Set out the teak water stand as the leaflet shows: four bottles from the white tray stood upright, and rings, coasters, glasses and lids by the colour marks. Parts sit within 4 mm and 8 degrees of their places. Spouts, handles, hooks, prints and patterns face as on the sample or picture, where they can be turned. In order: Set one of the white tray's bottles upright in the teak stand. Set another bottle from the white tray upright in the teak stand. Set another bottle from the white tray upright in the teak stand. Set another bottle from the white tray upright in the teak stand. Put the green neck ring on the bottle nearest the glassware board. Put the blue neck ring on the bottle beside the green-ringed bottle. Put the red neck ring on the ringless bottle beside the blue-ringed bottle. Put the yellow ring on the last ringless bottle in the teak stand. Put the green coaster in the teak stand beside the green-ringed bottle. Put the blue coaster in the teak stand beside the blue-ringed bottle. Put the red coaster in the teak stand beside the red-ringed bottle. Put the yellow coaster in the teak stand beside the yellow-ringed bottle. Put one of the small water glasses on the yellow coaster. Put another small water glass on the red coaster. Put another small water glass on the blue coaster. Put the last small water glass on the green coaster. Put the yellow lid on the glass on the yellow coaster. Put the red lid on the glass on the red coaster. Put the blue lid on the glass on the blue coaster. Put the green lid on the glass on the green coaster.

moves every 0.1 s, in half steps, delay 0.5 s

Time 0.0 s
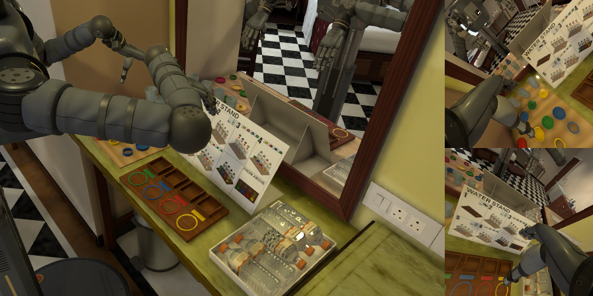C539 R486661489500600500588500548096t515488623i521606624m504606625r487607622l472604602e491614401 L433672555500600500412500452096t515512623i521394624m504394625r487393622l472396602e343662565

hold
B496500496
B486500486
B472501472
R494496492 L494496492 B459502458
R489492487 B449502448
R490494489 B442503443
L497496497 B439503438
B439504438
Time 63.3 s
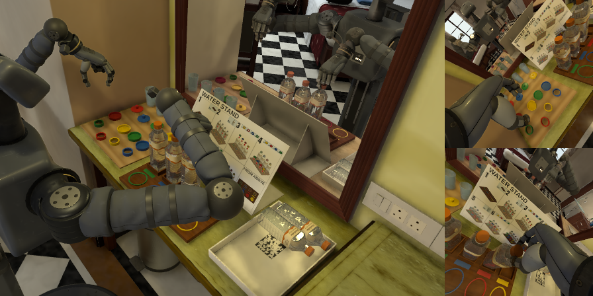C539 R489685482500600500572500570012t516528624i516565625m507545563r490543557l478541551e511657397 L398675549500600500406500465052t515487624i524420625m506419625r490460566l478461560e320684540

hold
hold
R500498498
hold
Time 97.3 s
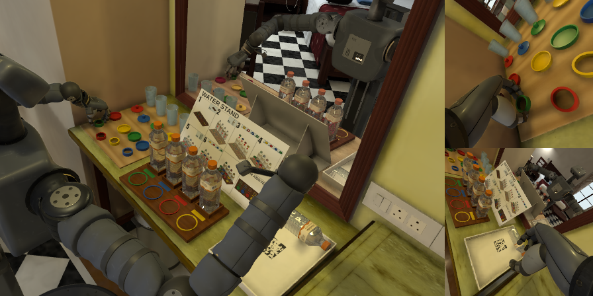C539 R544667405500600499516501599023t515520624i515574626m506544574r490540566l478539560e495661336 L383739578485598515430500429035t515479624i524428625m506428625r490460564l479461559e297689524

L566442442500510502500m500503499r500500497l500500498
L566440442500510502500
L566440442498510500500t501491498r499499498l500499498
L566442440498512500500
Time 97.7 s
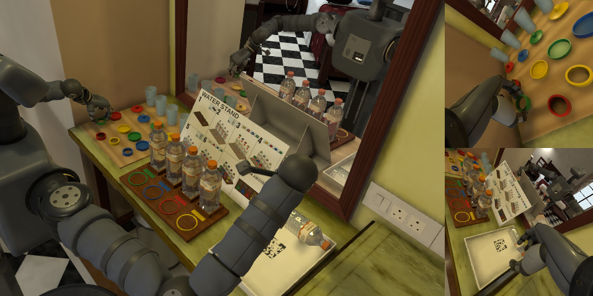C539 R544667405500600499516501599023t515520624i515574626m506544574r490540566l478539560e495661336 L388732573486598515428500431034t515478624i524428625m506429625r491460561l479461555e299690526

L566442440500512500500
L566442440500510500500r500499499l500499498
L568442441500510500500e602488529
L568444441500510500500e588458534
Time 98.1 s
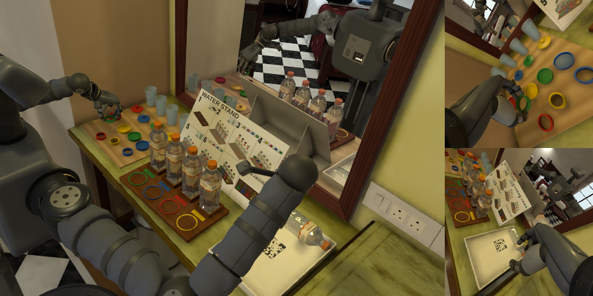C539 R544667405500600499516501599023t515520624i515574626m506544574r490540566l478539560e495661336 L402719561486598517423500436034t515478624i524428625m506429625r491460558l479460553e312698531

L566444440498510500500r500499499e578436534
L566444440498510500500e577426529
L569446439500510500500e579420523
L569448439500510498500e572418516
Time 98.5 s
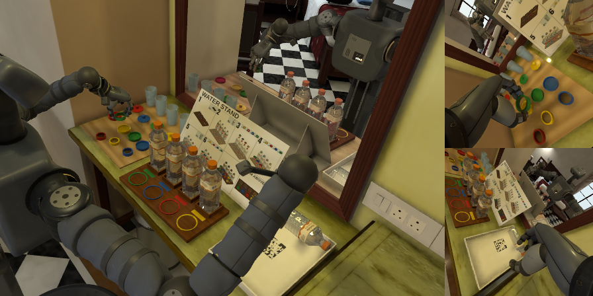C539 R544667405500600499516501599023t515520624i515574626m506544574r490540566l478539560e495661336 L416707548488598517418500443034t515478624i524428625m506429625r490459557l478459552e332701537

L569450437499510498500e570412507
L572456435498510500500e572416499
L572466435500508500500e572416491
L563482443i499506499r500499499e562432484
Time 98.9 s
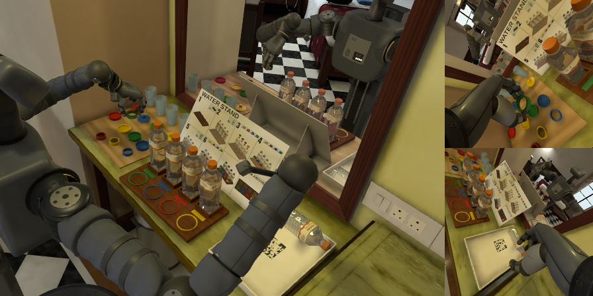C539 R544667405500600499516501599023t515520624i515574626m506544574r490540566l478539560e495661336 L431695535488598518414499449034t515478624i524428625m506429625r490458556l478459551e350689544

Re499498498 L550494457499502498500t501490498e548466481
L531500473499502498500t501492499
L515502487
hold
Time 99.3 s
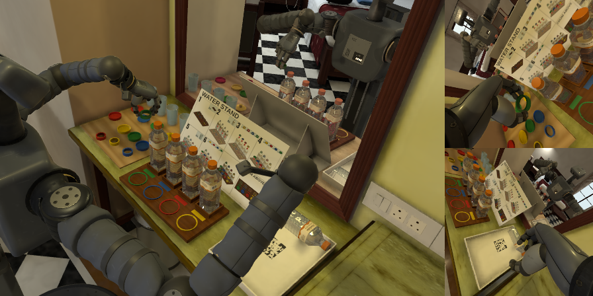C539 R544667405500600499516501599023t515520624i515574626m506544574r490540566l478539560e495661336 L446685521490598519411499455034t515478624i524428625m506429625r490458556l478459551e367671545

L500500500
hold
hold
L498512501
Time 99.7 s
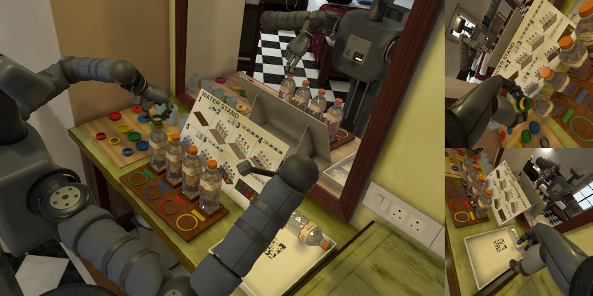C539 R544667405500600500516501599023t515520624i515574626m506544574r490540566l478539560e495661336 L456684513491598519410500457034t515478624i524428625m506429625r490457556l478459551e378661542

L498524501
L500532502
L500534502
L500532500
L500526500t501493499i499504499m500502500
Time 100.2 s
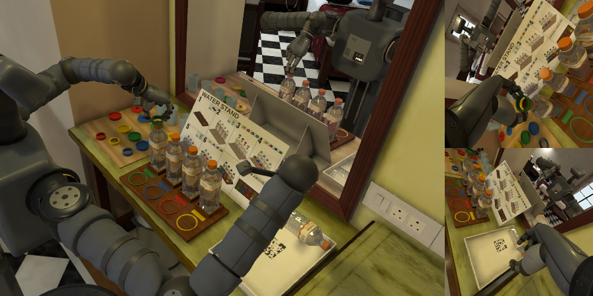C539 R544667405500600500516501599023t515520624i515574626m506544574r490540566l478539560e495661336 L456684513491598519410500457034t515478624i524428625m506429625r490457556l478459551e379662542

L500516498t500498500i500501500m500501500
L500508500t500501500i500499500m500499500
Lt500502500i500498500m500498500
Lt500503500i500497500m500496500
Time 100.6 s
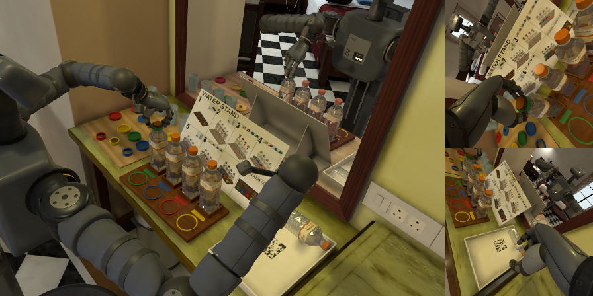C539 R544667405500600499516501599023t515520624i515574626m506544574r490540566l478539560e495661336 L456691513491598519410500457034t515478624i524428625m506429625r490457556l478459551e378666542

Lt500504500i500496500m500496500
Lt500504500i500496500m500496500r500502504l500501503
Lr500501503
Lr500502507l501502506
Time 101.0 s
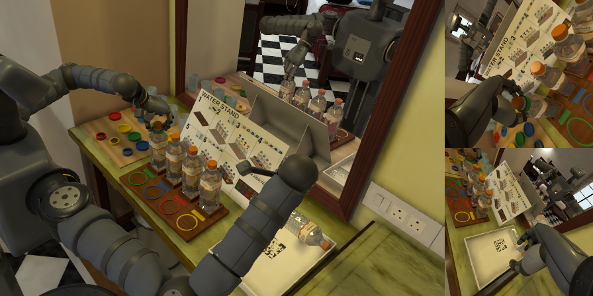C539 R544667405500600500516501599023t515520624i515574626m506544574r490540566l478539560e495661336 L456694513491598519410500457037t515479624i524427626m506428625r490457556l478459551e377668542

L500498500r500501504l500501503
L500486500m500499500
L498470501500502500500r500500502l500500502
L484456508498506500500
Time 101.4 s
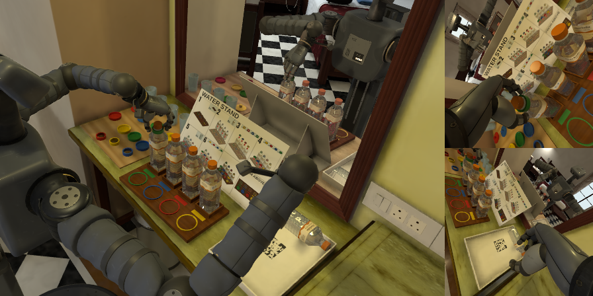C539 R544667405500600499516501599023t515520624i515574626m506544574r490540566l478539560e495661336 L456694513491598519410500457045t515483624i524423625m506423625r490458557l478459552e377668543

L464454520494512501500t500501500i500499500r500500502
L441480537490516498500r500500502l501500502
L426514548490520498500m500499500
L426546548490522498500r500500502
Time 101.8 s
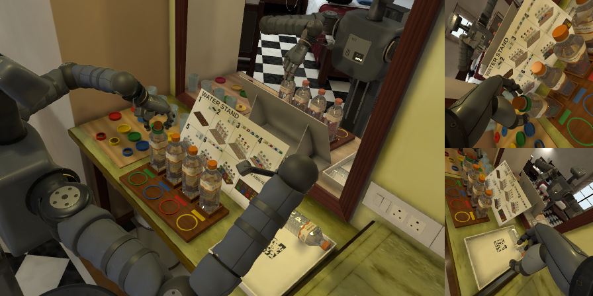C539 R544667405500600499516501599023t515520624i515574626m506544574r490540566l478539560e495661336 L456692513491598519410500457047t515484624i524422625m506422625r490459562l478461556e377667542

L437566540488522497500l500500501e380540503
L446580534488522499500
L452584529490520500500t500501500
L456588528490520498500
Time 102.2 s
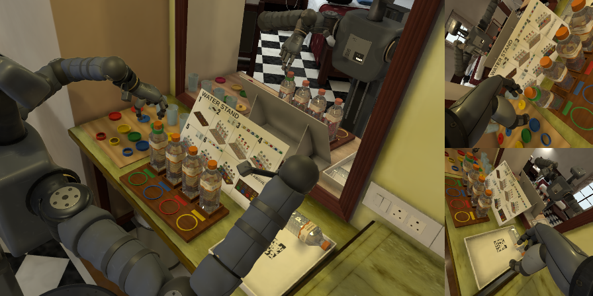C539 R544667405500600500516500599023t515520624i515574626m506544574r490540566l478539560e495661336 L447686519494599515406499466048t515485624i524421625m506422625r490459565l479461558e368666545

L461590525490520498500
L463592524492518498500
L466590521492514498500
L473574516496508499500
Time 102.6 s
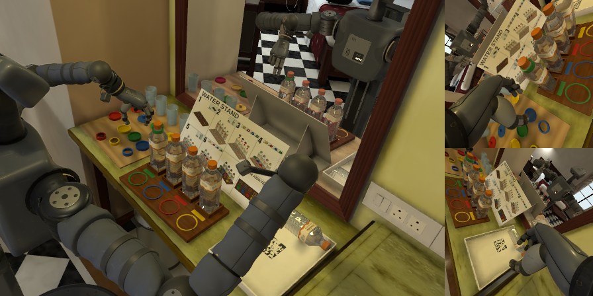C539 R544667405500600500516500599023t515520624i515574626m506544574r490540566l478539560e495661336 L434701527497600508402498482049t515485624i524421625m506421625r490459566l479461560e342674547

L480556514498504500500
L488534507
L493518502
L498506501
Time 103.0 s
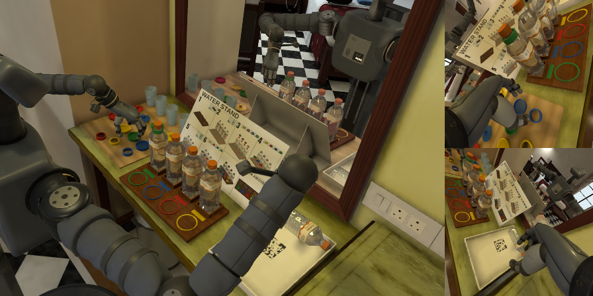C539 R544667405500600500516501599023t515520624i515574626m506544574r490540566l478539560e495661336 L426720532499600502400499496049t515486624i524421625m506421625r490459566l479461560e325681542

hold
hold
hold
L502514500
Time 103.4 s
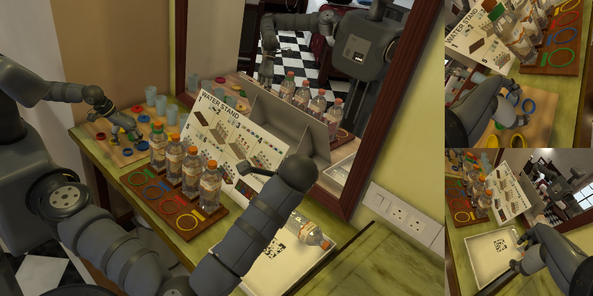C539 R544667405500600499516501599023t515520624i515574626m506544574r490540566l478539560e495661336 L422731534500600500400500499049t515486624i524421625m506421625r490459566l479461560e319683540

L502530500
L502536500
L500530500t500495500i500504500m500504500
L500520500i500505500m500510500
L500510500t500495500i500505500m500504500
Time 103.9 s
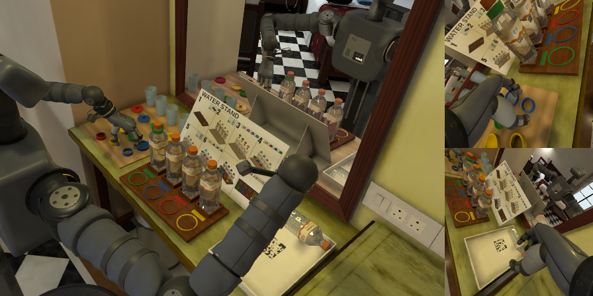C539 R544667405500600499516501599023t515520624i515574626m506544574r490540566l478539560e495661336 L422732534500600500400500499049t515486624i524421625m506421625r490459566l479461560e318683539

Lt500496500i500505500m500504500
Lt500496500i500505500m500503500
Lt500496500m500503500
Lt500498500i500501500m501500500
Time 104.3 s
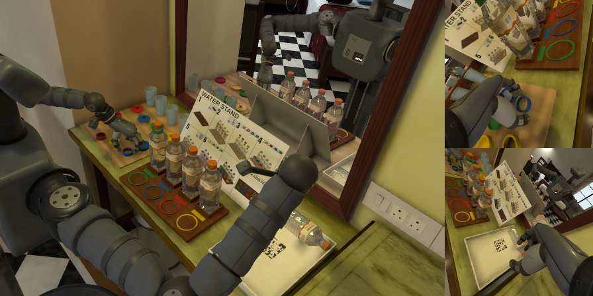C539 R544667405500600499516501599023t515520624i515574626m506544574r490540566l478539560e495661336 L422739534499600500400499499046t515484624i524423625m506423625r490459566l479461560e319685539

L500498500t501493498i499503499m500501499r500500498l500500499
L500484498500498500500t501488498i499505499m500504499r500500497l501500497
L505466495500496500500t501487497i499506498m499505498
L515438491500490500500i499508499m500507499r500500497e514480512
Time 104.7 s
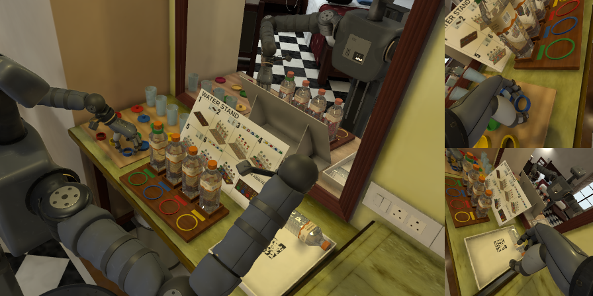C539 R544667405500600500516501599023t515520624i515574626m506544574r490540566l478539560e495661336 L422739534500600500400500499036t515480625i524428626m506429625r490459566l479461560e319686539

L522416485500486500500t501488498r500500497l501500497
L526404480500482500500i499508499
L528400478500482500500m500506498r500500497
L528400480500482500500r499500497l500500498
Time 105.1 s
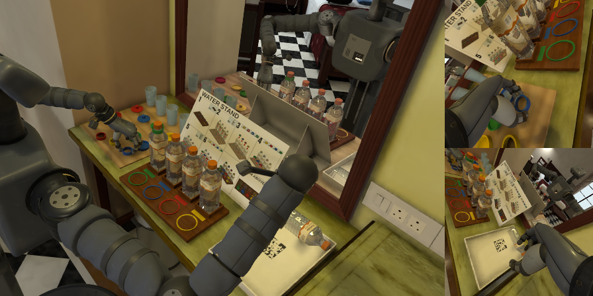C539 R544667405500600499516501599023t515520624i515574626m506544574r490540566l478539560e495661336 L422737534499600500400499498035t515478624i524428625m506429625r490459564l479461558e319686539

L527400482500482500500
L528400480500482500500t501487497r500499497l500500498
L530402477500480500500
L538408470500480500500e588454511
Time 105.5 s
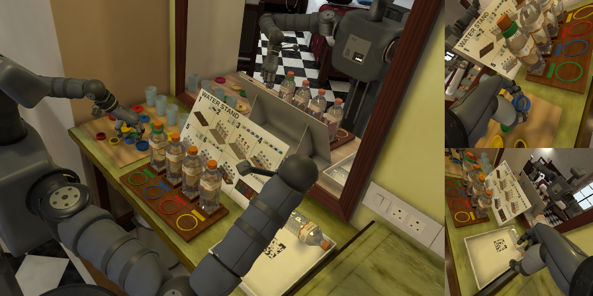C539 R544667405500600499516501599023t515520624i515574626m506544574r490540566l478539560e495661336 L427719531500600500401500487034t515479624i524429626m506430625r491460561l480461555e324682542

L548416464500480502500r499499499l500499499e597448507
L562436456500480500500
L573460446500480500500
L580482441500480500500r500499499l500499499
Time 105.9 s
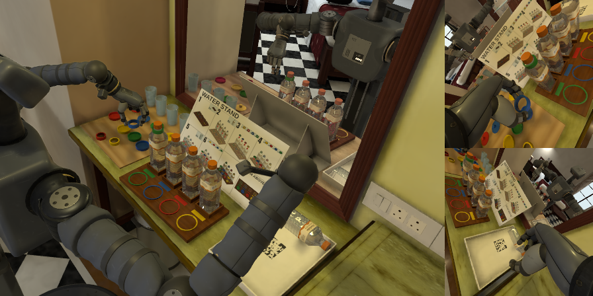C539 R544667405500600499516501599023t515520624i515574626m506544574r490540566l478539560e495661336 L433697527500600500404500473034t515479624i524429626m506430625r490459558l479461553e336676546

L583500438500482500500
L583512438500484500500
L581516440500488498500
L568516449500492498500
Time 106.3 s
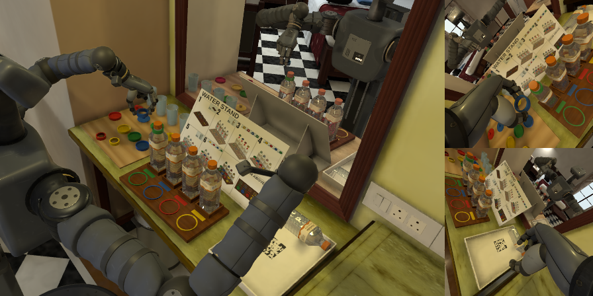C539 R544667405500600499516501599023t515520624i515574626m506544574r490540566l478539560e495661336 L445682518500600500409500459034t515479624i524429626m506430625r490458557l479460552e356667547

L553514461e555492468
L532510477500498500500
L515506489
hold
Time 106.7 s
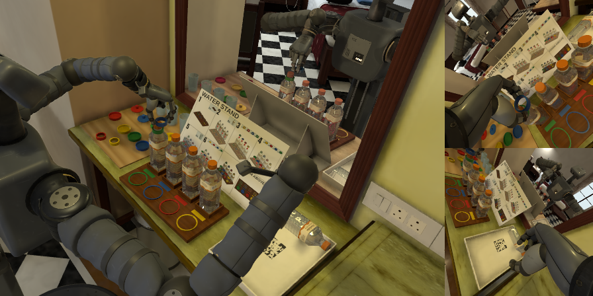C539 R544667405500600499516501599023t515520624i515574626m506544574r490540566l478539560e495661336 L463682505499600500415499447034t515479624i524429626m506430625r490458556l478459551e381663541

L500500500500500498500
hold
hold
L500508502
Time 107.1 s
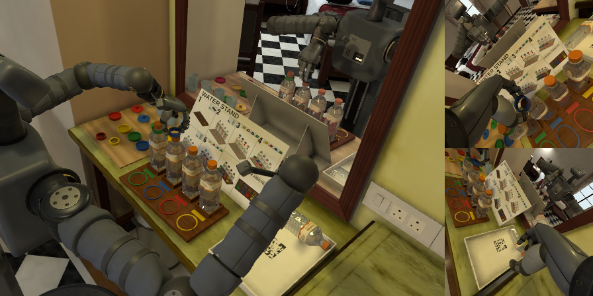C539 R544667405500600499516501599023t515520624i515574626m506544574r490540566l478539560e495661336 L473684497499600500417499445034t515479624i524429626m506430625r490458556l478459551e394661534

L501516504
L501522502
L500526500
L498528500
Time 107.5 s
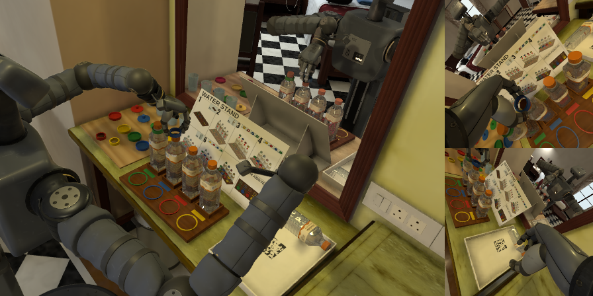C539 R544667405500600499516501599023t515520624i515574626m506544574r490540566l478539560e495661336 L473685497500600500417500445034t515479624i524429626m506430625r490458556l478459551e394662534

L498526500
L498522501
L500516502t501490499i500505499m500504499
L500510500t500497500i500502500m500501500
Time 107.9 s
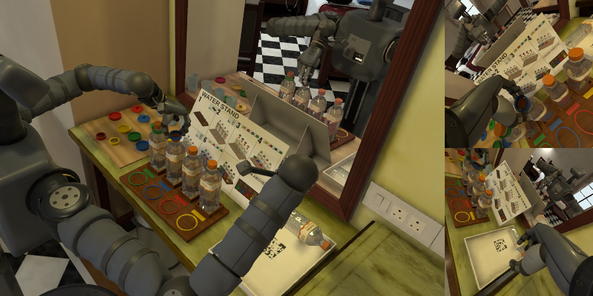C539 R544667405500600499516501599023t515520624i515574626m506544574r490540566l478539560e495661336 L473688498500600500417500445034t515479624i524429626m506430625r490458556l478459551e394663534

L500506500t500501500i500499500m500499500
L498504500t500502500i500498500m500498500
Lt500503500i500497500m500497500
Lt500504500i500496500m500496500
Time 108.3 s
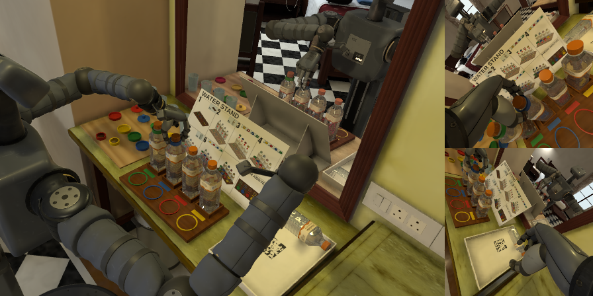C539 R544667405500600499516501599023t515520624i515574626m506544574r490540566l478539560e495661336 L473694498500600500417500445034t515479624i524429626m506430625r490458556l478459551e393667535

Lt500504500i500494500m500495500r500500503l500500503
Lt501502500i500496500m500496500r500501504l500501503
Lr500502507l501502506
L500496500r500500504l500501504
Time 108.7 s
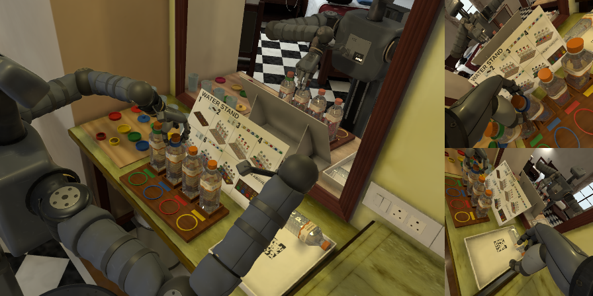C539 R544667405500600500516501599023t515520624i515574626m506544574r490540566l478539560e495661336 L473695498500600500417500445038t514481624i524427626m506428625r490458556l478459551e393668535

L500484500r500500504l500500503
L498468501r500500502l500500502
L483452512r500500502
L463444526500502500500t500501500m500499500r500500502l501500502
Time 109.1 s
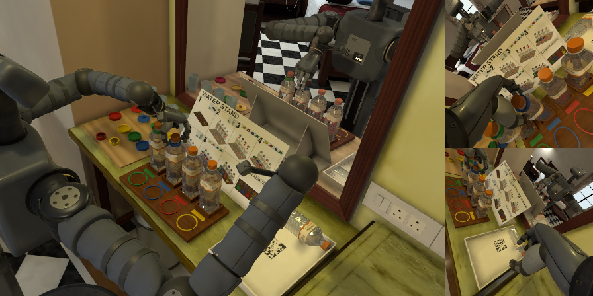C539 R544667405500600499516501599023t515520624i515574626m506544574r490540566l478539560e495661336 L473695498500600500417500445047t515484624i524422626m506423625r490458559l478459553e393668535

L438454544500504500500e441478531
Re498500500 L420474557i500499500m500499500r500501501e414492541
L412488563500504500500r500501501l500501501
L412498563m500499500
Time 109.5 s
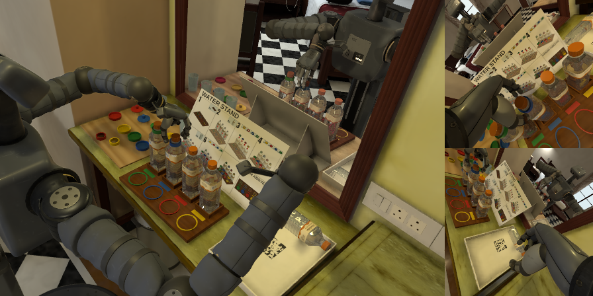C539 R544667405500600499516501599023t515520624i515574626m506544574r490540566l478539560e495661336 L472690498500600500417500445047t515484624i524422626m506422625r490459564l478460558e393666535

L413512561500504502500
L415524560500504502500
L420536559500504502500
L422546557500504500500
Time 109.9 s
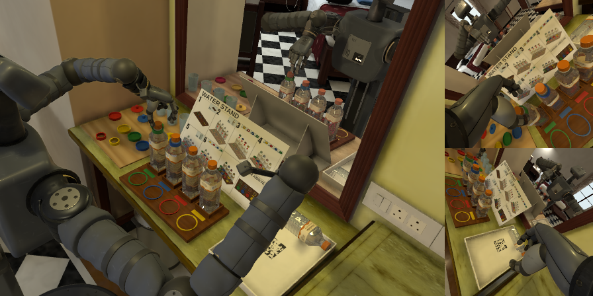C539 R544667405500600500516500599023t515520624i515574626m506544574r490540566l478539560e495662336 L459682508500600501416500446048t515485624i524422626m506421625r490459566l479460559e381662541

L425556554500504500500
L428562550
L430566549500504502500e387510474
L433568547
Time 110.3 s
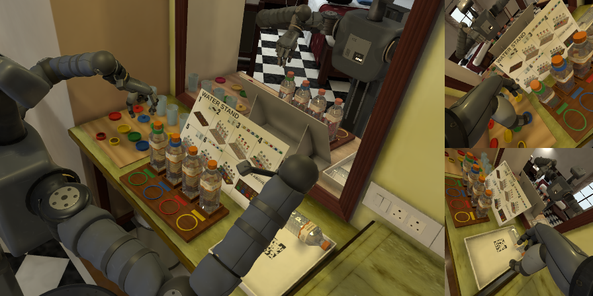C539 R544667405500600500516500599023t515520624i515574626m506544574r490540566l478539560e495661336 L440685521500600501414500449049t515485624i524421626m507421625r490460566l478461560e358667547

L433568547500504500500
L432568549
L430568549500504500500
L430568549
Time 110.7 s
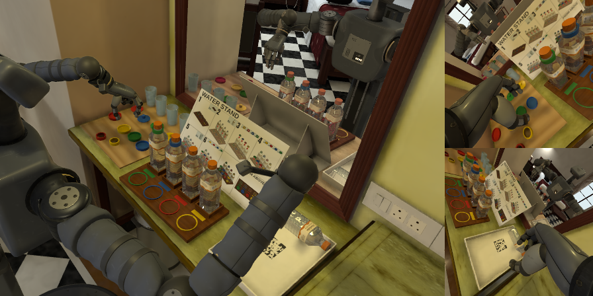C539 R544667405500600500516501599023t515520624i515574626m506544574r490540566l478539560e495661336 L424698533500600500413500451049t515485624i524421626m507421625r490460566l478461560e332673545

L433566547500504500500
L435564546
L447554540500502500500
L460542529
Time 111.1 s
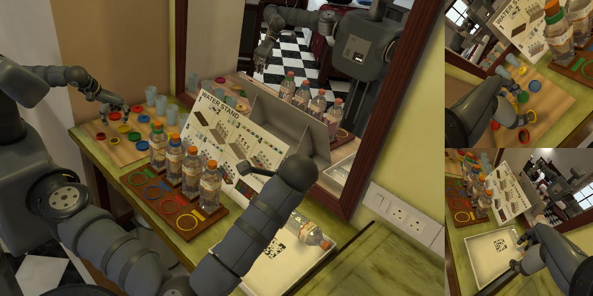C539 R544667405500600500516501599023t515520624i515574626m506544574r490540566l478539560e495661336 L409712543499600500411500454049t515485624i524421626m507421625r490460566l478461560e310673537

L475524517
L488512507
hold
hold
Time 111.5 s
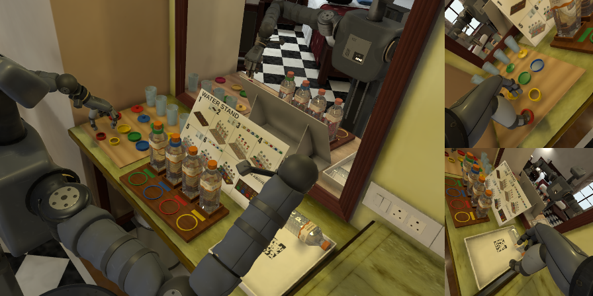C539 R544667405500600500516501599023t515520624i515574626m506544574r490540566l478539560e495661336 L395727553499600500410499456049t515485624i524421626m507421625r490460566l478461560e296668528

L500500500
hold
L500500500500502500500
L500508500
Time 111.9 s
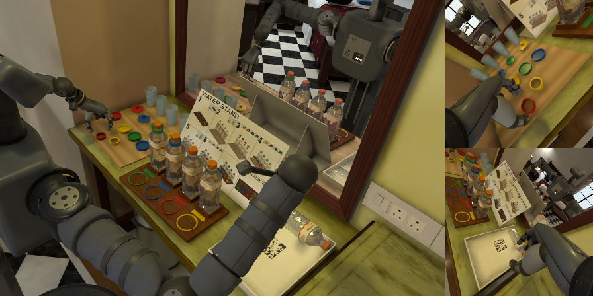C539 R544667405500600500516501599023t515520624i515574626m506544574r490540566l478539560e495661336 L391731556499600500410500456049t515485624i524421626m507421625r490460566l478461560e293666526

L500516500
L500526500
L500532500
L500526498
L500516500t500496500i500505500m500504500
L500510500t500495500i500506500m500505500
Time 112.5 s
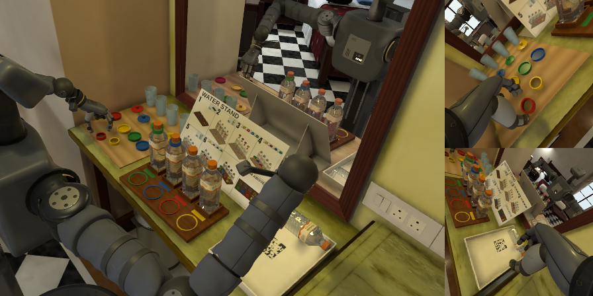C539 R544667405500600500516501599023t515520624i515574626m506544574r490540566l478539560e495661336 L391733556499600500410500457049t515485624i524421626m507421625r490460566l478461560e293666526

L500508500t500495500i500506500m500505500
Lt500496500i500506500m500505500
Lt500496500m500505500
Lt500496500
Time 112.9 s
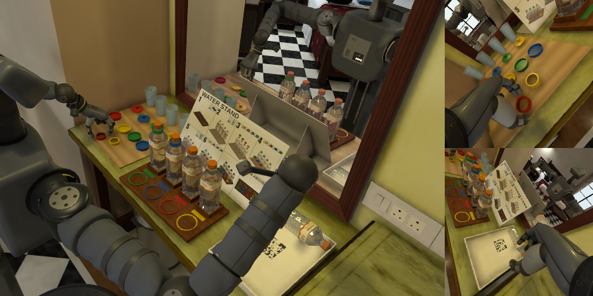C539 R544667405500600499516501599023t515520624i515574626m506544574r490540566l478539560e495661336 L391738556499600500410500457049t515485624i524421626m507421625r490460566l478461560e294667527

Lt500497499i499504499m500501499
L499498498t501492498i499506498m500502498r500500498l501499498
L503488495t501487497i499508498m500505498r500500497
L509472490l501500497
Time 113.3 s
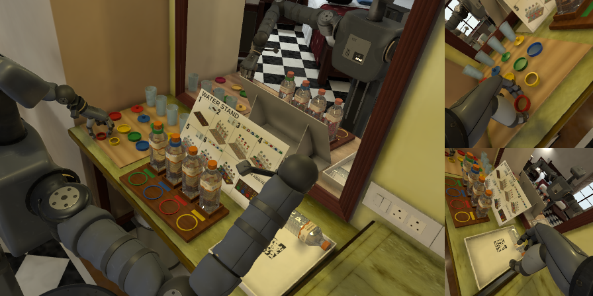C539 R544667405500600500516501599023t515520624i515574626m506544574r490540566l478539560e495661336 L391739556500600500410500457038t515480625i524428626m506427625r490460566l478461560e295668527

L523450473500498500500t501487498i499508499r500500497l501500497
L536434455r500500497
L544428447500496500500r500500497l500500498
L547426444i499508498r500500497l500500498
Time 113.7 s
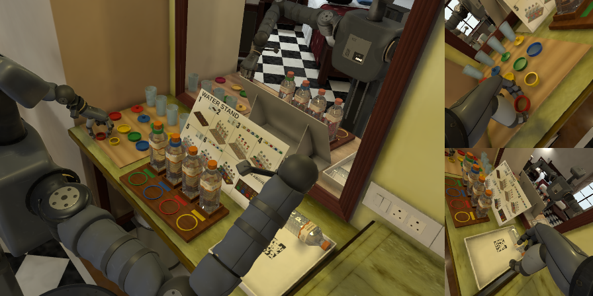C539 R544667405500600499516501599023t515520624i515574626m506544574r490540566l478539560e495661336 L391739556499600500410499457035t515479624i524429625m506429624r490460565l479461559e294668527

L547426444500498500500
L547426444500498500500r500499497l500499498e547510534
L549428444500496500500
L553430443
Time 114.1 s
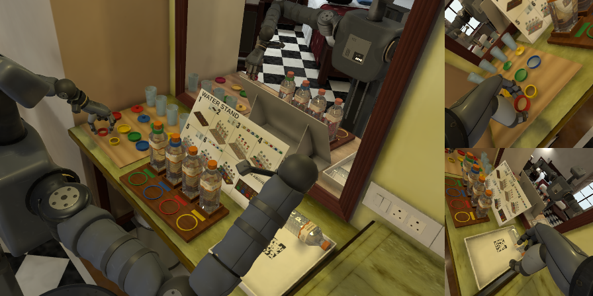C539 R544667405500600499516501599023t515520624i515574626m506544574r490540566l478539560e495661336 L396728549499600500410500456034t515478624i524429626m507429625r490460561l479461556e295668528

L557436442498498500500t502487497r499499498l500499498
L562440441500498500500
L566444442500496500500
L568448441r500498499l500499499
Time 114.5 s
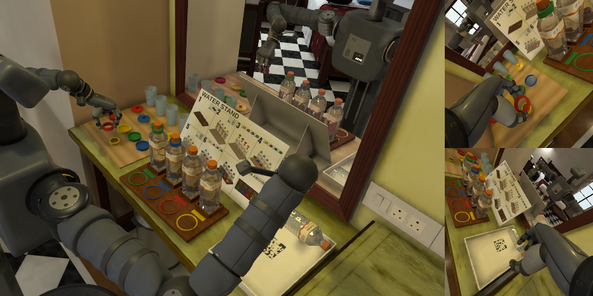C539 R544667405500600499516501599023t515520624i515574626m506544574r490540566l478539560e495661336 L406711537500600501411500454034t515479624i524430626m507429625r491460558l479460553e303670533

L573452440500498502500
L574456440500498502500
L576460442500498500500e625466496
L578464443500498498500
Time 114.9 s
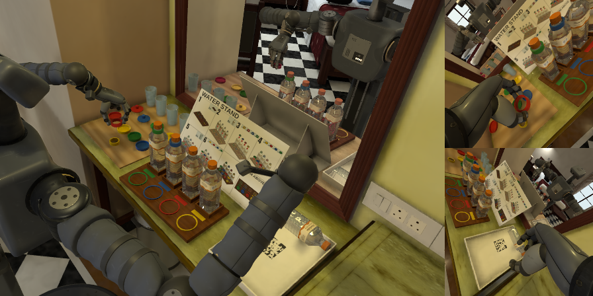C539 R544667405500600499516501599023t515520624i515574626m506544574r490540566l478539560e495661336 L419698524500600501412500452034t515478624i524429626m507429625r490459556l478459551e323673543

L580468441500496498500e609452477
L582476442e597448472
L585482447500498500500e593458465
L589490450500498500500e593472457
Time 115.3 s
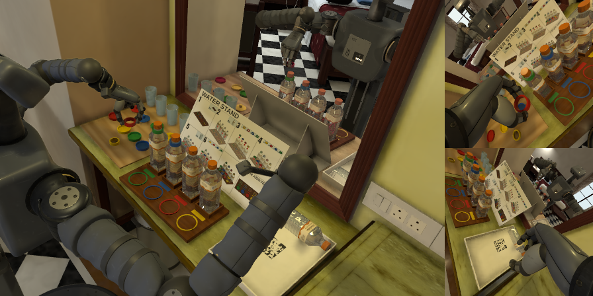C539 R544667405500600499516501599023t515520624i515574626m506544574r490540566l478539560e495661336 L435688512499600500413499450034t515478624i524429626m507429625r490457556l478458551e352670547

L591500450500496498500
L592506453e578480451
L591512455499498498500e568470449
L588514460499498498500e565478446
